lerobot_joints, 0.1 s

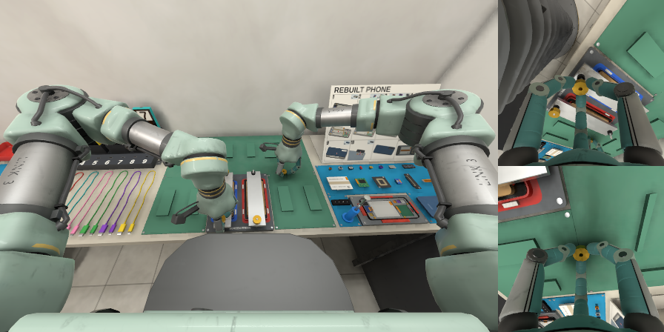R joints 97 27 -113 91 -108 83 -104, 531 -140 15, 0 -1 -100, 79 -61 0, 20, tips 0 -18 146, 16 9 146, -15 9 145. L joints 97 25 -99 138 -120 97 151, 311 80 71, 0 0 -100, 37 93 0, 20, tips 0 17 146, 16 -9 146, -15 -9 146. Torso joints 293. Base. Head 0 48. Camera 105 0 523, 67 0 -75, 0 -100 0
{"right_j1.pos": 97.3, "right_j2.pos": 26.7, "right_j3.pos": -113.2, "right_j4.pos": 91.3, "right_j5.pos": -107.8, "right_j6.pos": 83.4, "right_j7.pos": -104.0, "right_grip.pos": 14, "right_thumb_x.pos": 0.0, "right_thumb_y.pos": -17.7, "right_thumb_z.pos": 145.7, "right_index_x.pos": 16.4, "right_index_y.pos": 9.4, "right_index_z.pos": 145.6, "right_middle_x.pos": -15.1, "right_middle_y.pos": 9.0, "right_middle_z.pos": 145.1, "left_j1.pos": 97.1, "left_j2.pos": 25.2, "left_j3.pos": -99.3, "left_j4.pos": 137.7, "left_j5.pos": -120.0, "left_j6.pos": 97.4, "left_j7.pos": 150.9, "left_grip.pos": 14, "left_thumb_x.pos": 0.0, "left_thumb_y.pos": 17.2, "left_thumb_z.pos": 145.7, "left_index_x.pos": 16.3, "left_index_y.pos": -9.0, "left_index_z.pos": 146.1, "left_middle_x.pos": -15.4, "left_middle_y.pos": -8.8, "left_middle_z.pos": 145.8, "t1.pos": 292.8, "forward.pos": 0.0, "left.pos": 0.0, "turn_left.pos": 0.0, "pan.pos": 0.0, "tilt.pos": 48.0}

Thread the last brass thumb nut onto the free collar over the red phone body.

{"right_j1.pos": 98.5, "right_j2.pos": 26.6, "right_j3.pos": -113.0, "right_j4.pos": 91.8, "right_j5.pos": -107.1, "right_j6.pos": 84.3, "right_j7.pos": -105.2, "right_grip.pos": 4, "right_thumb_x.pos": 0.0, "right_thumb_y.pos": -6.5, "right_thumb_z.pos": 140.7, "right_index_x.pos": 3.4, "right_index_y.pos": 1.4, "right_index_z.pos": 138.6, "right_middle_x.pos": -3.1, "right_middle_y.pos": 1.0, "right_middle_z.pos": 139.1, "left_j1.pos": 95.2, "left_j2.pos": 25.7, "left_j3.pos": -97.7, "left_j4.pos": 138.0, "left_j5.pos": -122.2, "left_j6.pos": 99.5, "left_j7.pos": 162.6, "left_grip.pos": 3, "left_thumb_x.pos": 0.0, "left_thumb_y.pos": 9.2, "left_thumb_z.pos": 142.0, "left_index_x.pos": 4.3, "left_index_y.pos": -2.1, "left_index_z.pos": 140.1, "left_middle_x.pos": -4.7, "left_middle_y.pos": -2.8, "left_middle_z.pos": 140.0, "t1.pos": 292.8, "forward.pos": 0.0, "left.pos": 0.1, "turn_left.pos": 0.0, "pan.pos": 0.0, "tilt.pos": 48.0}
